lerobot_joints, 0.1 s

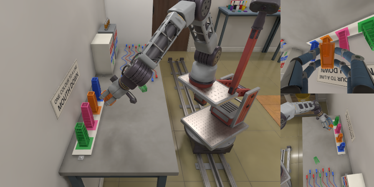R joints -18 37 85 -50 62 14, 961 39 172, 29 -62 -73, 87 49 -6, 34, tips 18 -25 147, 18 26 147, -18 23 146, -18 -23 146. Torso joints 382. Base. Camera 1152 667 680, -39 -69 -61, -87 50 0
{"j1.pos": -18.0, "j2.pos": 37.2, "j3.pos": 85.5, "j4.pos": -49.8, "j5.pos": 62.2, "j6.pos": 13.9, "grip.pos": 27, "thumb_x.pos": 18.5, "thumb_y.pos": -24.6, "thumb_z.pos": 146.8, "index_x.pos": 18.4, "index_y.pos": 25.6, "index_z.pos": 146.6, "middle_x.pos": -18.4, "middle_y.pos": 23.0, "middle_z.pos": 146.4, "ring_x.pos": -18.4, "ring_y.pos": -22.8, "ring_z.pos": 146.3, "t1.pos": 381.7, "forward.pos": 0.0, "left.pos": 0.0, "turn_left.pos": 0.0}

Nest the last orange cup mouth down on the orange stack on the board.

{"j1.pos": -15.0, "j2.pos": 33.8, "j3.pos": 96.5, "j4.pos": -72.7, "j5.pos": 52.3, "j6.pos": 25.3, "grip.pos": 16, "thumb_x.pos": 18.2, "thumb_y.pos": -19.5, "thumb_z.pos": 145.7, "index_x.pos": 18.4, "index_y.pos": 18.3, "index_z.pos": 145.0, "middle_x.pos": -18.4, "middle_y.pos": 16.5, "middle_z.pos": 144.8, "ring_x.pos": -18.4, "ring_y.pos": -17.7, "ring_z.pos": 145.1, "t1.pos": 381.7, "forward.pos": 0.0, "left.pos": 0.1, "turn_left.pos": 0.0}
